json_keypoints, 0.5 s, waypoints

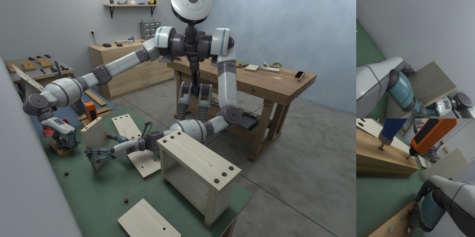R 851 -454 28, 27 4 -96, -12 99 1, 6, tips 24 39 133, 26 77 135, 8 54 93. L 857 -235 120, -1 -100 2, -100 1 -1, 106, tips 21 2 154, 29 -125 155, 5 -124 155. Base. Camera 1363 277 646, -81 -24 -53, -28 96 0
{"right": {"points": [818.5, -458.9, 143.7, 852.4, -467.0, 28.2, 849.3, -441.1, 28.4], "thumb": [24.1, 39.2, 133.4], "index": [26.3, 77.3, 135.5], "middle": [8.4, 54.1, 93.3]}, "left": {"points": [857.9, -115.0, 118.0, 793.7, -234.5, 119.7, 920.2, -235.5, 120.5], "thumb": [20.8, 2.3, 153.8], "index": [29.3, -125.1, 154.9], "middle": [5.4, -124.0, 155.2]}, "base": [0.0, 0.0, 0.000]}

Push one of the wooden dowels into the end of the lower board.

{"right": {"points": [818.9, -457.6, 138.6, 853.0, -467.6, 23.1, 849.6, -438.9, 23.2], "thumb": [24.2, 39.3, 133.4], "index": [24.4, 83.3, 138.5], "middle": [8.8, 54.2, 93.1]}, "left": {"points": [858.5, -115.2, 117.8, 801.5, -234.7, 119.7, 913.5, -235.7, 120.3], "thumb": [23.1, -41.6, 152.9], "index": [29.0, -100.1, 158.9], "middle": [6.1, -106.9, 155.4]}, "base": [0.1, 0.1, 0.000]}
